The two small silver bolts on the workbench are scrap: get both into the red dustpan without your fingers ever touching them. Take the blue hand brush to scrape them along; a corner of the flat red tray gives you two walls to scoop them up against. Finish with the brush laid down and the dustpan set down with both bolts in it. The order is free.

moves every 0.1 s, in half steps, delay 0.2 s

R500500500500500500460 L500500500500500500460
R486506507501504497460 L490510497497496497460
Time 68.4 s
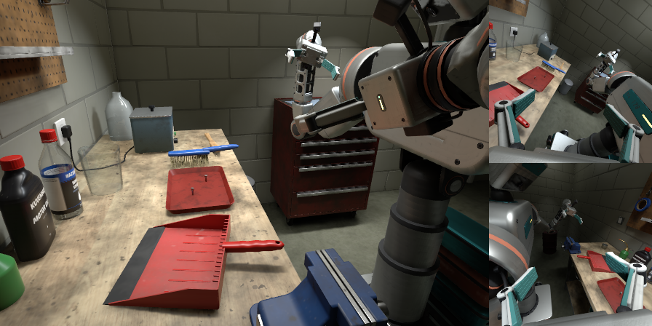C522 R555512489490529405405468500144e565578555 L539519362479532592590469531144e595569285

R462514518504512492460 L476526494491488493460
R431526534508522486500 L462540490486482490460
R407538542512530481500 L453548487481476488460
R394546547516536479500 L450552486478474487461
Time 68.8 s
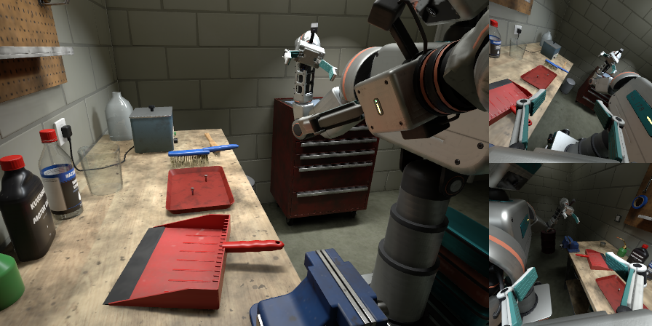C522 R551514491487530405405470503144e566578555 L536521361476535591588468536104e596568284

R389550547515540477500 L448554485478474487500
R389552547515540477460 L448554485480474486500
R391554544515540477471e527478526 L448554485480474486500
R394556541515540477500e517474524 L450552484480474486500
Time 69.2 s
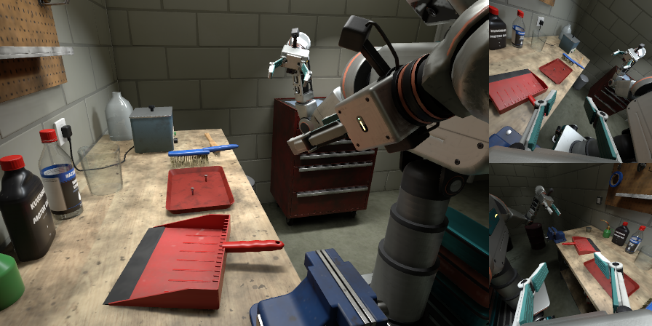C522 R533522499474540412404482521104e575576561 L528530359467548581579467552065e597564281

R397556538515542477500e510474522 L450552484478474487500
R400556534515542477500e504470522 L450552484478474487500
R401558532515540477500e499468520 L450554484478474487500
R402560529515540477500e492466518 L450554484480474486500
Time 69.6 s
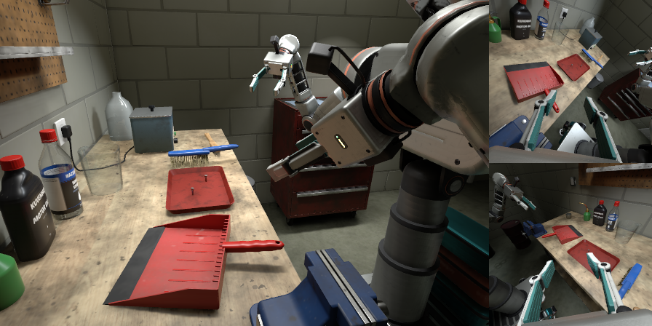C522 R517530505463550422408491538076e579572566 L520538356461558571568467565065e596560279

R405560526515540477500e487464516 L450554484480474486500
R406560524515540477500e480462516 L450552486478474487500
R408560523516540479500e473458514 L450552486478474487500
R408562523515540477500 L450552486478474487500
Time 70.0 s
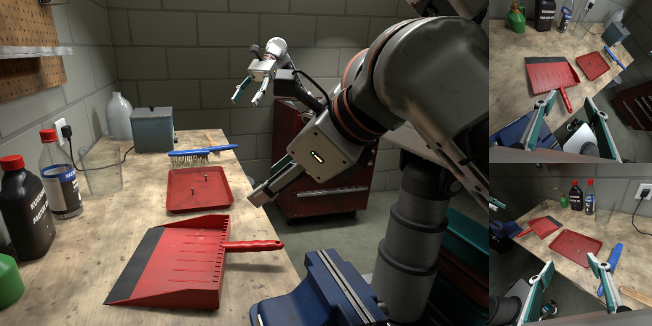C522 R498542510454565439420500560076e578566569 L510549353456571555553471580065e592556279

R410562522515540477500 L451552484480474486500
R410560522515540477500 L451552484480474486500
R411560520516540479500e448454498 L451552484480474486500
R411560520514540480500e437464485 L450552486478476487500
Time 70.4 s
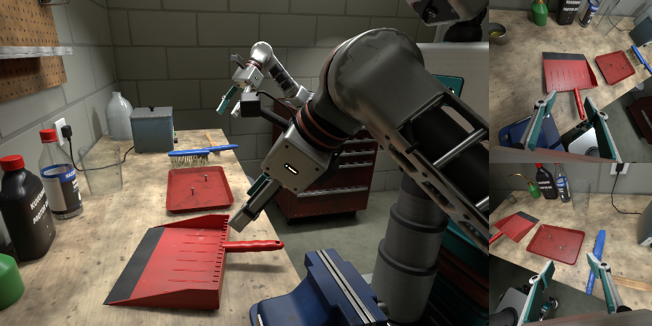C522 R484552513452575454434504575076e573557572 L502557351456580540539477589065e585552281

R411562520514540480500e425480470 L450552484478474487500e456460520
R409560520514540480500e420484461 L450552486478474487500e457448518
R411560520513540478500e417476458 L451552484478474487500e457438518
R420552519512536481500e426470461 L454550485480476486500e456444525
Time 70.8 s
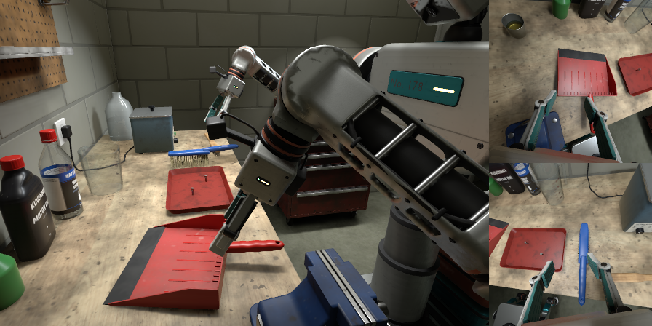C522 R467564517456586475457504590076e562550570 L492567348459589521521487597065e578548285

R433542516512530485500e439470467 L456546484481478488500e457450528
R455526512509520490500e459478476 L468534488486482490500e467464525
R476512504 L483518494e483478512
Le495492504
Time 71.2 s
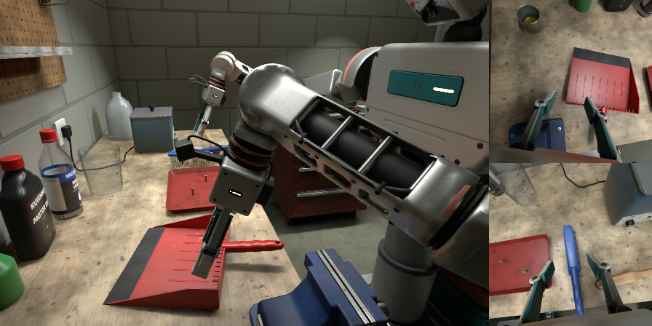C522 R454573520463592490476501597076e549546563 L484576345465594504507498600065e570538289

hold
hold
hold
L500500500
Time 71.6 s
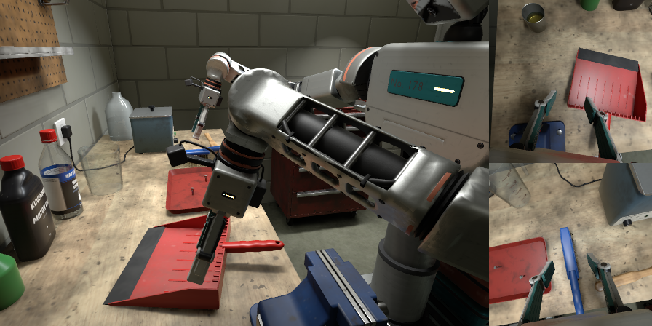C522 R452574521464593492479500598076e546544561 L483578345466594501503500600065e568535291

R497504499 L498506501
R490526497e503502501 L492526501
R483550494e499508496 L484552502e498512505
R475572490 L475574503e495520510
R472580489 L471580502
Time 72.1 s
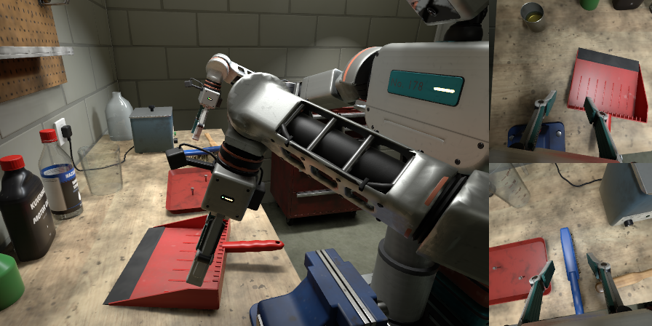C522 R452575521463593492479500598076e546544561 L483579345466594501503500600065e568536291

R474578488 L473578501
R479568490 L479566501
R486542492e497512492 L487542500
R494520496 L494520500
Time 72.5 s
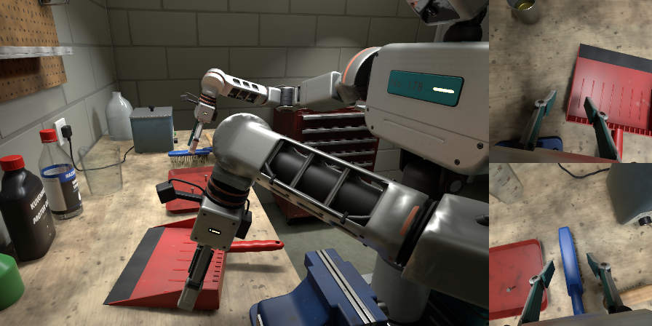C522 R447590519464593492479500598076e545549559 L478593345467594501503500600065e567540294

hold
hold
hold
R500500500500500500460 L500500500500500500460
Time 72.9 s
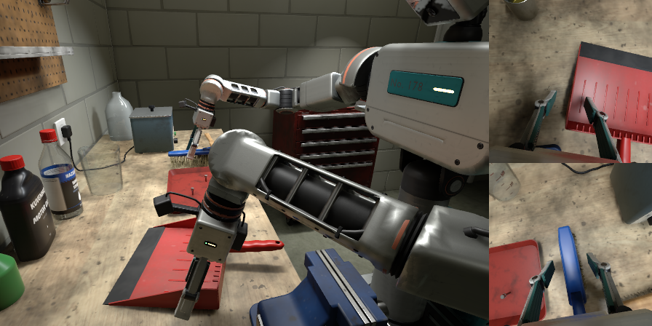C522 R446594518464593492479500598076e544550557 L476597345466594501503500600065e566543295

R500500500500500500460 L502500499500500500460
R500500500500500500460 L502500499500500500460
R500500500500500500460 L500500500500500500460
R500500500500500500464 L500500500500500500475
hold
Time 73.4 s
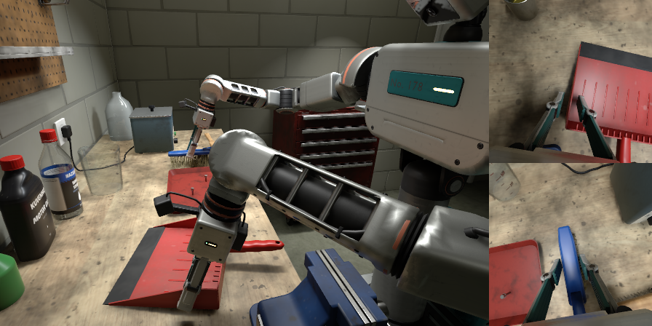C522 R446594518464593492479500598042e544550558 L476597345466594501503500600031e566543295

hold
hold
R500494500 L500494500
R500470500 L500476500
R499444498500496500500 L501456504
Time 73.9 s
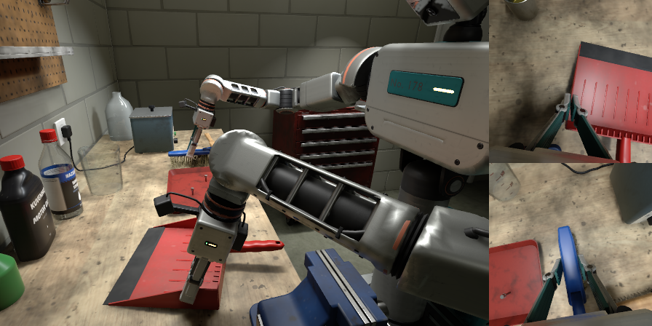C522 R446594518464593492479500598035e544550558 L476597345466594501503500600002e566543295

R502422487500488500500 L508436521502498499500
R502422471500476500500 L516430543503496497500
R503446456500466500500 L527440569502496495500
R504472447500458500500 L534460588504494492500
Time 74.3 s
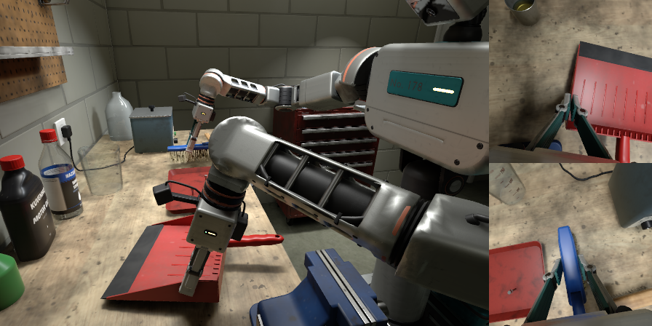C522 R445588518464593492477500597035e543547558 L476593346466594500503501600002e565540295

R503490444498456501500 L541474600504494492500e466470540
R503494444498454501500 L540476603503492490500e464470547
R505494443500454500500 L542476604505494490500e463470552
R505496443500454500500 L542478604505494490500e464482558
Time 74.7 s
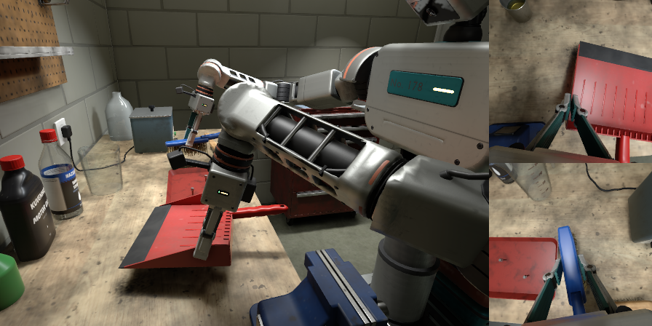C522 R446579509466593484455499589035e540544556 L482583360470595500500500600002e560534300

R505496443500454500500 L541478602505494492500e466484559
R505496443500454500500 L541478602505492492500e468488563
R505494443500454500500 L540476603505492492500
R505496445500456500500 L542478604505494492500
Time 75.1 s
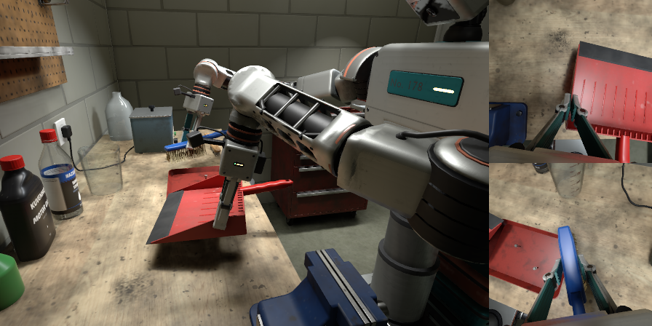C522 R447579499472593475432500573035e537543552 L489580378476597500495499600002e553529310

R505498443500456500500 L542482604504494492500
R505498445500456500500 L542482604505494492500
R505498443500454500500 L542484604505494492500
R505500445500454500500 L541484602505494492500
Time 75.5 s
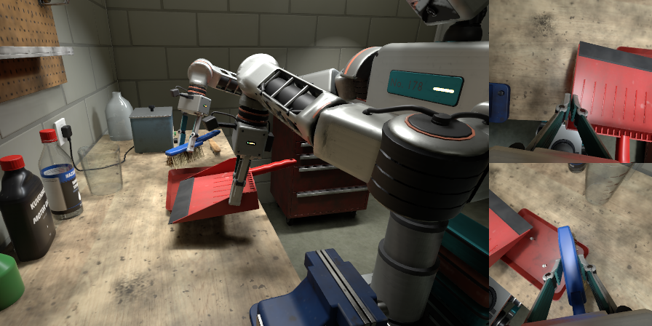C522 R448579489480593468415500552035e532542548 L496576396481598500491498600002e548526323

R505502443500454500500 L542488604505494492500
R505504445500454500500 L540490605505494492500
R505504445500454500500 L543494606505494492500
R505506445500454500500e471492449 L542496604505492492500e492490590
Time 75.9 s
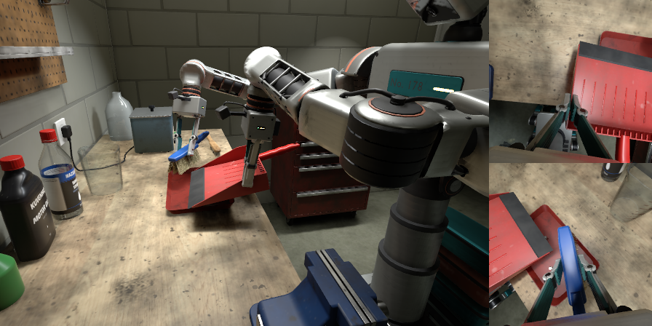C522 R448579479490593464403500526035e527540541 L503574414486599501486497599002e544524337

R505508445501456502500 L541498602505492492500e497490586
R504510447501458502500 L537500595504494492500e502500582
R503510456501464502500 L531504580504496494500e504508569
R502508465500472500500 L524504559505496496500
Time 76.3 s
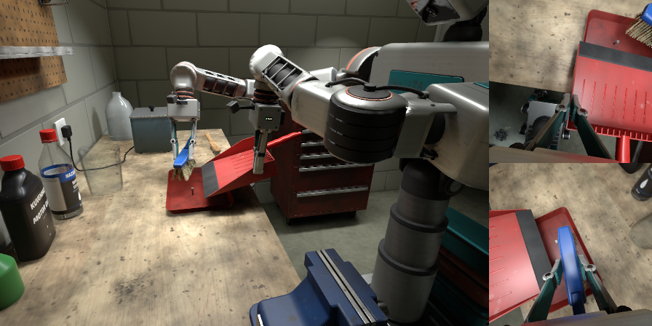C522 R449580470501593462400500498035e522538532 L510573432492600502481497598002e543523353

R503504480500484500500 L514502533
hold
hold
R500498500
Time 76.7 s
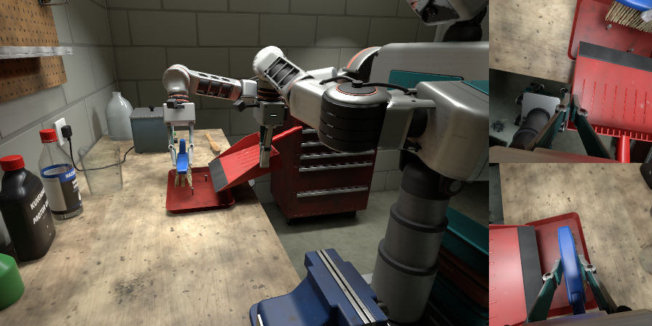C522 R450582464507593463402500481035e519537526 L514574444495600502479497598002e543523363

hold
R500504500 L500502500
R500522500 L497520499500500500500
R500544500500498500500 L496540499499500498500
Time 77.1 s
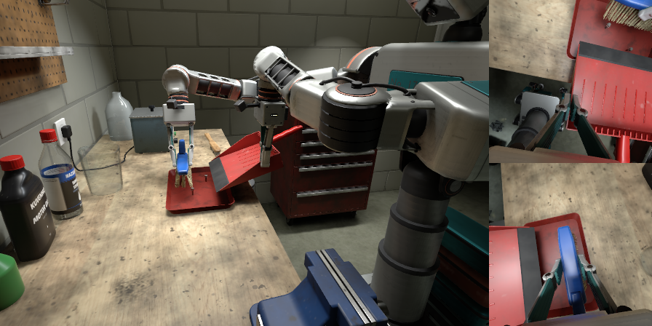C522 R450582463508593463402500479035e519537525 L515574445496600503479496598002e543524363

R500558500 L493552498
R504556501 L491550499499500498500
R525536506501500497500 L495532498
R544514510502500495500
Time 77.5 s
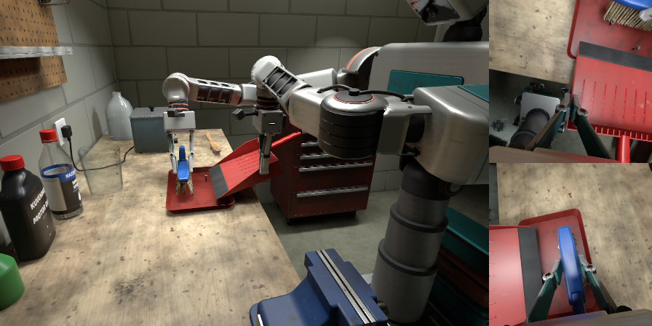C522 R450590463508593463402500478035e519539525 L514581444497600502479498598002e543526364

R559502515503500490500 L502504499
R565504515502500489500
R565504515502500489500 L500500500499500498500
R564504513502500489500
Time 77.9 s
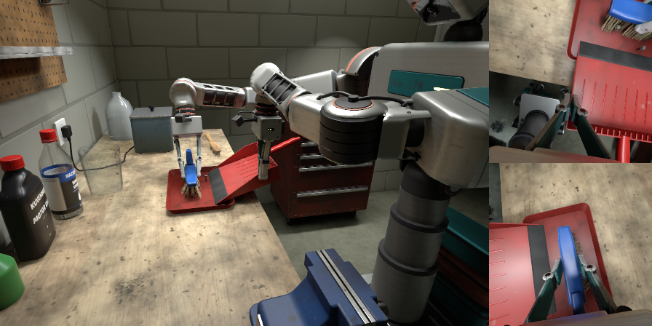C522 R457592464510593464402503479035e522543530 L513584444497600502479498598002e544529364

R555504512503500490500
R544502510503500490500e511506517
R534496507503500484500e501500502
R527492505504500477500
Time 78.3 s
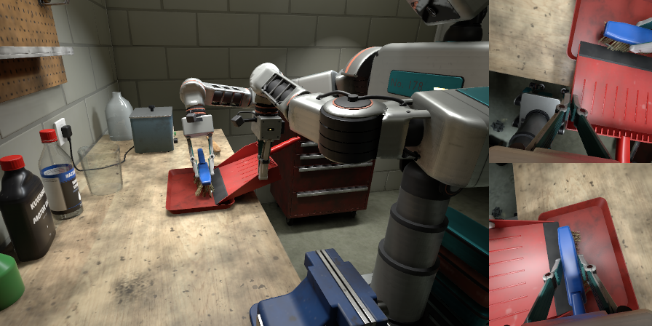C522 R467592467515592465403508479035e526544537 L513584444497600501478498598002e544529365

R525486504506500470500
R527482505507498468500
R532480505506498470500
R537482508506500476500
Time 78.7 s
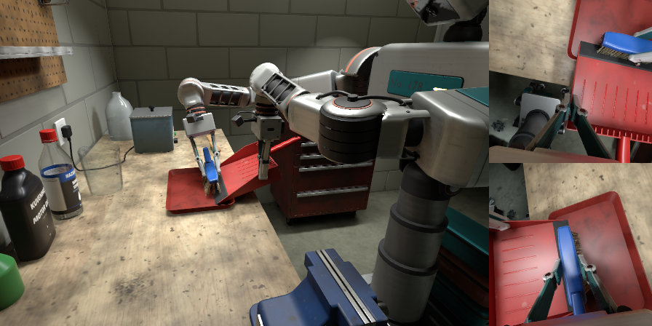C522 R472591468525591467404519479035e525543536 L513584444497600501479498598002e544529365

R546486509504500488500
R553488512
R558488513500500500500
R553486512499500503500 L498498501501500502500
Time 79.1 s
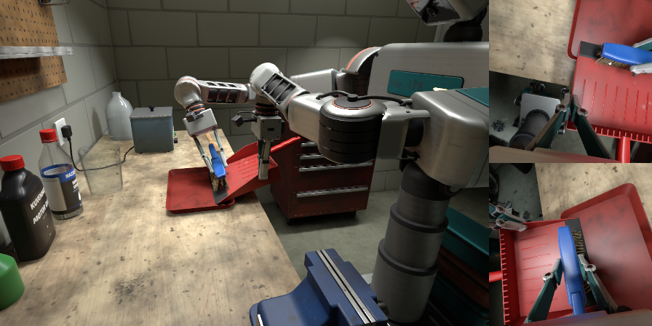C522 R479588469538588470408533480035e523539535 L514584444497600501479498598002e544529365

R532486507499500509500 L496496501500500506500e499486496
R511486502497500514500 L494494500500500513500e497482492
R493484498497498520500 L489496500499500522500
R484480497494498525500e516508520 L484500497498500529500e497480486
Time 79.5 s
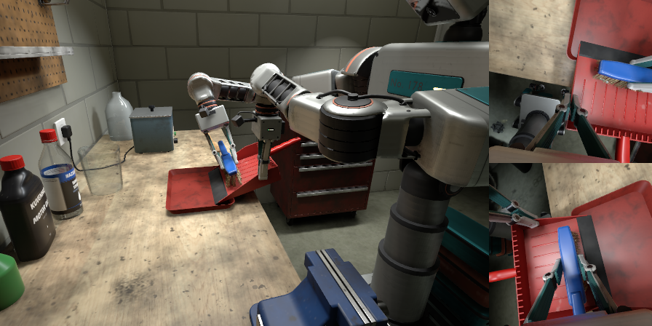C522 R487585471535589469407530480035e528541543 L513584444496600501479498598002e544528364

R479478495495498532500 L482502496498500535500e496472489
R479478495493500534500 L477504496496500536500
R477476496493500534500 L475504496496500536500e499474496
R477470496493500532500 L475504494495500532500e501470502
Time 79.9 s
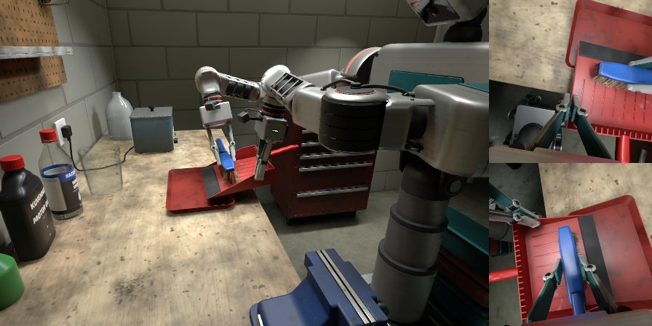C522 R484583470523591467404516479035e531542547 L511584444482598498479498598002e543524363

R475454494493500528500 L479504495497500527500
R475438496495500521500 L484504497499502520500
R479428495 L493504498500502513500
R483428495
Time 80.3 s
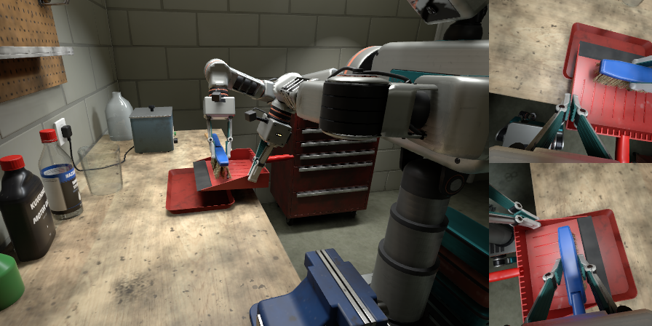C522 R480578470505593463402496478035e535542551 L506585443463593494479498598002e543519363

R490450497 L497498499
hold
hold
R500498500
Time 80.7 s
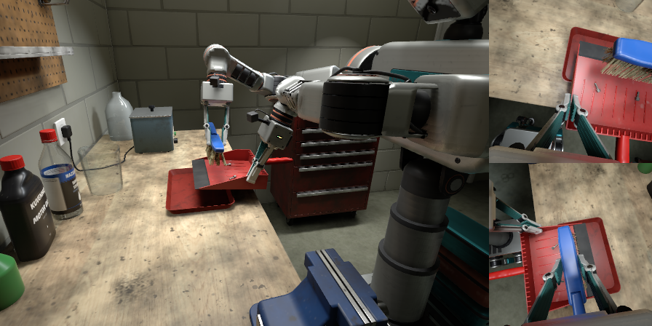C522 R477566469500592462403491479035e533537550 L505586442458591494480497598002e543519363

hold
R499498503500504500500 L501498496
R491504516500516500500e507514506 L495496481
R481508530499528498500e514516514 L489496457503502501500
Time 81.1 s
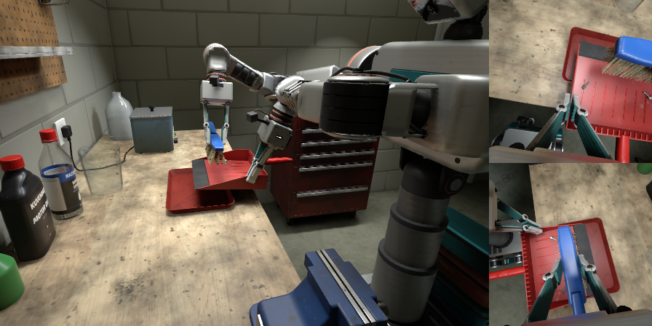C522 R477566469500592462403491478035e532536549 L505586442458591494480497598002e543519363

R473512542499538498500 L479494431503504501500e496478431
R468512548499542498500 L472494412503506501500e498472413
R469512550499544498500 L470494400502506499500
R469514550499546498500 L470496396502508499500
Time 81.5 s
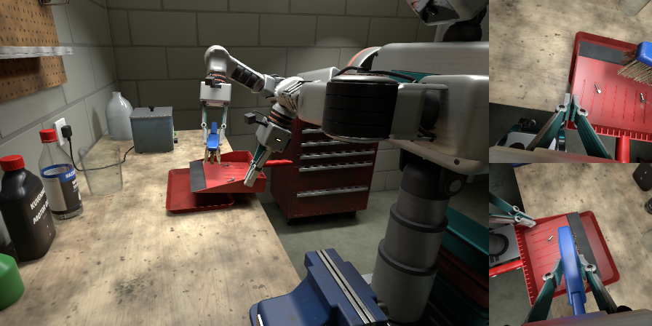C522 R473567474495592462400492495035e534538551 L503586434458590495482497598002e543518357

R467512550499546498500 L468494395502508499500
R469514550499546498500 L469496392502508499500
R469512550499546498500 L470496394501506502500
R469514550499546498500 L470498394501506502500
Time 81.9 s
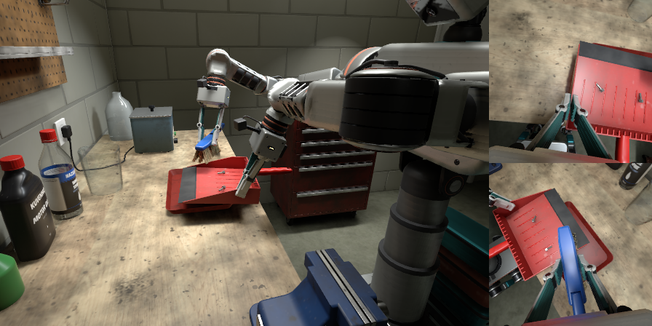C522 R468570483486592463403494523035e538540555 L498585416458591497487497599002e544515339

R469512550499544498500 L468500395501506502500
R471514549499544498500 L468500395502506499500
R471512549499544498500 L470500394502506499500
R470512551499546498500 L470500394500506500500
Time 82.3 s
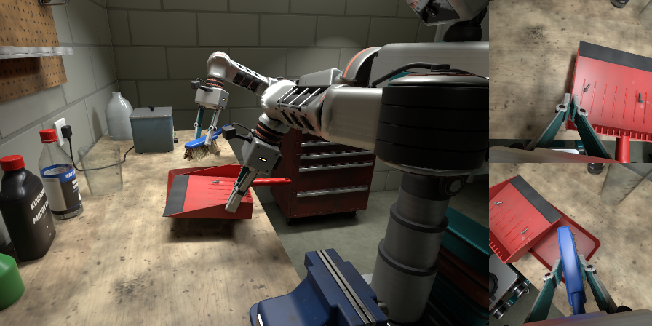C522 R462573491478592468413496548035e541541558 L492585398458591499491497600002e548516322

R470514551499546498500 L470500394500506500500
R470514551499546498500 L468502395501508502500
R469514550499544498500 L468502395503508501500
R471512549499544498500 L470502394503506501500
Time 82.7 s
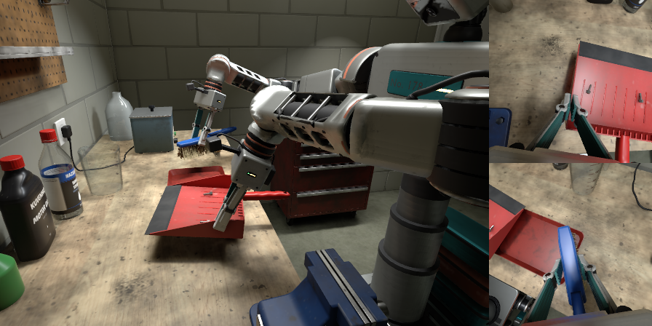C522 R457575499472592474427497568035e543542559 L488585381459591500495498600002e555517308

R469512550499546498500 L470500394503506501500
R469514550499546498500 L468500395501506502500
R469518550499546498500e497514492 L469506398502506499500
R473528548499542498500 L472516410501506497500
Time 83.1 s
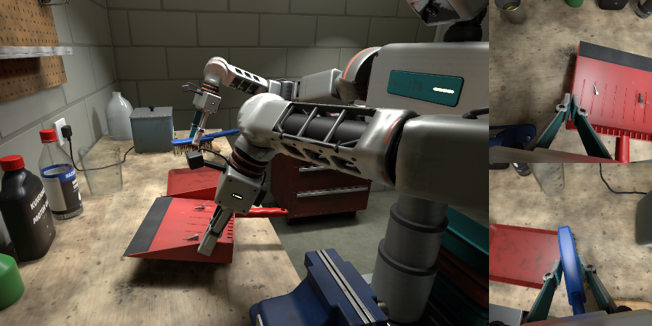C522 R452577508467592481448498585035e544543560 L482586363459591503500497600002e562518296

R476546541500536500500 L479534437501504496500
R484562531500528500500 L486548467498500494500
R490568519500516500500 L493554488497498492500
R496562508 L495546498499498492500
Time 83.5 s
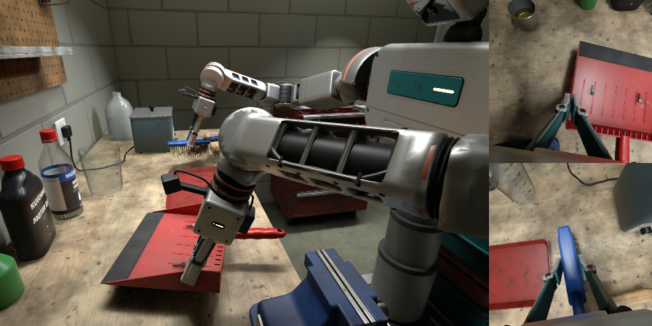C522 R447582516464593490472500596035e543546558 L477589347461592504504497600002e567520290

R500538500 L500530500
R502516499
hold
hold
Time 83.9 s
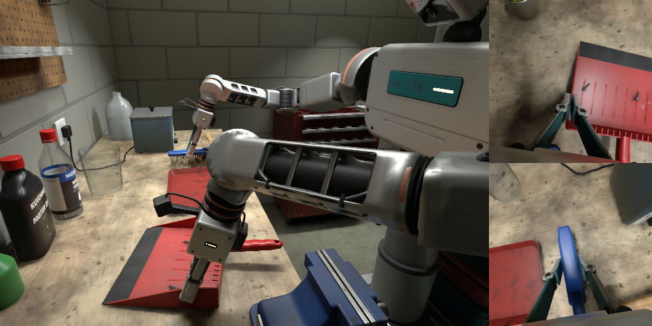C522 R445593518463593492478500598035e544550558 L476597346466594503503498600002e565524293

L500500500
R500502500500500500540 L500502500498502501540
L500502500498502501540
L500500500498502501540
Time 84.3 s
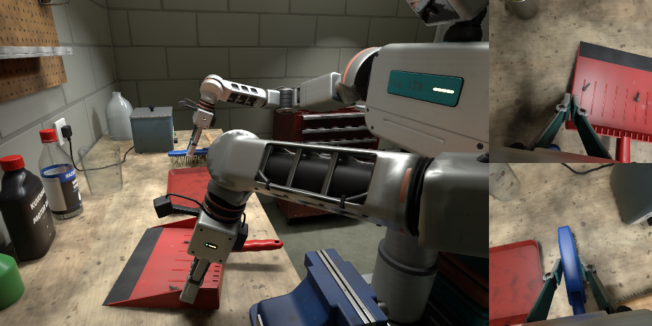C522 R445593518464593492478500598035e544550558 L476597345466594503503498600002e565524293

L500500500500502500540
L500500500500500500537
hold
L500500500
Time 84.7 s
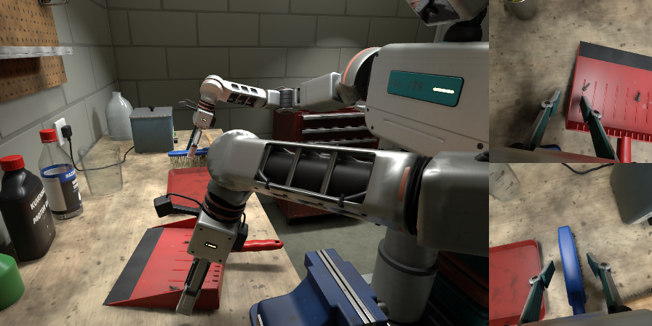C522 R446594518463593492478500598076e544550558 L476597345466594502504499600050e565524293

hold
R502496499 L502496499
R509478501 L508478499
R517456505 L515456499
R525430506 L523428498
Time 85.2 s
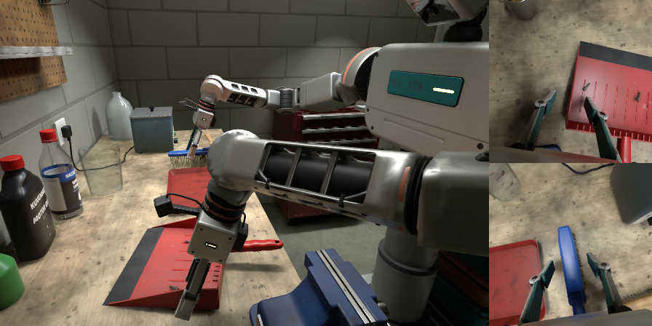C522 R446593518463593492478500598076e544550558 L477597345466594502504499600065e565524293

R532414507 L529412498
R534404507 L531402497
R530404506 L529404498
R523418504 L521418499
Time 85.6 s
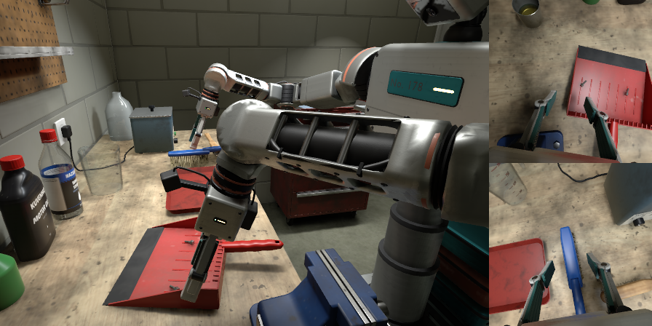C522 R450581519463593492478499598076e546545561 L481585345466594502504499600065e567518290

R516438503 L515438499
R509466501 L508464499
hold
hold
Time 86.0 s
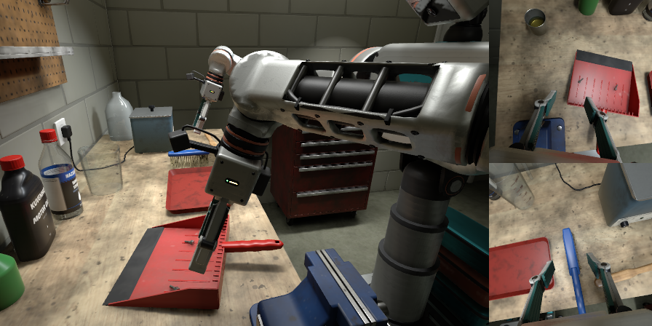C522 R454568520463593492478499598076e547538563 L484571345466594502504499600065e570510288

hold
hold
hold
hold
